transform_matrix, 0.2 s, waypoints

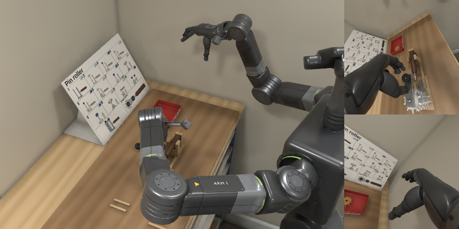R 598 -182 331, 38 -1 -92, 92 0 38, 96, tips 15 -12 123, 21 106 124, 4 106 125, -13 107 122, -28 104 102. L 472 175 167, 0 -1 -100, -55 83 0, 40, tips 15 -19 124, 24 -74 126, 6 -74 125, -10 -40 66, -21 -39 59. Base. Camera -148 914 1100, 47 -61 -64, -78 -62 1
right matrix: -0.001 0.923 0.384 0.598 1.000 0.003 -0.006 -0.182 -0.006 0.384 -0.923 0.331; gripper: 0.096; thumb: 0.015 -0.012 0.123; index: 0.021 0.106 0.124; middle: 0.004 0.106 0.125; ring: -0.013 0.107 0.122; little: -0.028 0.104 0.102
left matrix: -0.835 -0.551 -0.003 0.472 -0.551 0.835 -0.006 0.175 0.006 -0.004 -1.000 0.167; gripper: 0.040; thumb: 0.015 -0.019 0.124; index: 0.024 -0.074 0.126; middle: 0.006 -0.074 0.125; ring: -0.010 -0.040 0.066; little: -0.021 -0.039 0.059
base: 0.000 0.000 0.000

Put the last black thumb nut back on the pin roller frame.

right matrix: -0.001 0.923 0.385 0.597 1.000 0.003 -0.006 -0.182 -0.007 0.385 -0.923 0.331
left matrix: -0.744 -0.668 0.004 0.480 -0.668 0.744 -0.001 0.172 -0.002 -0.004 -1.000 0.190; thumb: 0.016 -0.019 0.124; middle: 0.006 -0.075 0.125; little: -0.021 -0.039 0.060
